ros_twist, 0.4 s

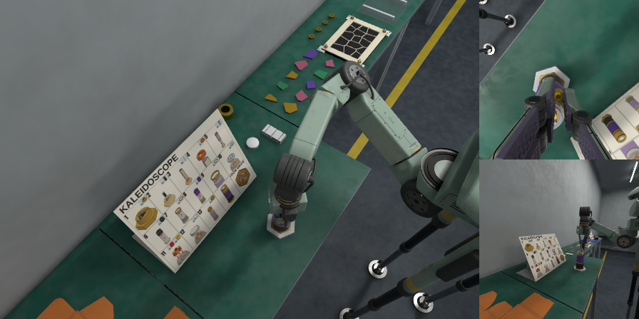R 503 285 200, 0 1 -100, 74 68 1, 9. Base. Camera 357 626 1088, 34 -40 -85, -80 -61 -3

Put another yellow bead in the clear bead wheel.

twist: {linear: {x: 0.028, y: -0.131, z: -0.003}, angular: {x: 0.00, y: 0.00, z: 0.00}}
gripper: {position: 0.008}
cmd_vel: {linear: {x: 0.000, y: 0.000}, angular: {z: 0.000}}
